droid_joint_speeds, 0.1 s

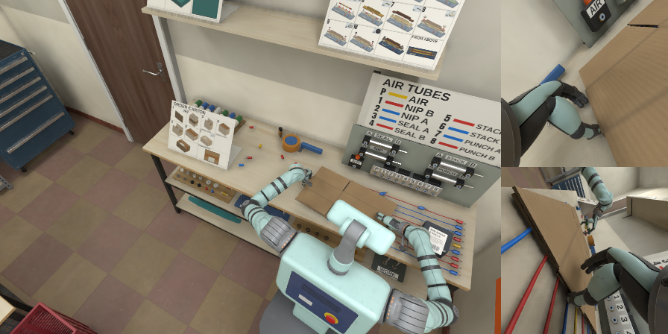R joints 39 38 -31 96 93 -52 -49, 544 -74 24, 45 30 -84, 3 94 35, 50, tips 13 8 105, 18 70 106, 3 71 105. L joints 27 49 -9 100 62 -81 51, 556 352 12, 4 -7 -100, -100 -7 -4, 44, tips 12 -11 104, 18 -67 105, 3 -68 105. Torso joints 217. Base. Camera -382 -13 1323, 50 40 -77, 59 -81 -4

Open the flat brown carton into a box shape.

[0.05, -0.03, -0.04, 0.02, -0.09, 0.00, 0.11, 0.38, 0.000, 0.000, 0.000, 0.000, 0.000, 0.000, 0.000, 0.000, 0.000, 0.00, 0.00, 0.00, 0.00, 0.00, 0.00, 0.00, 0.45, 0.000, 0.000, 0.000, 0.000, 0.000, 0.000, 0.000, 0.000, 0.000, 0.000, 0.000, 0.000, 0.00]
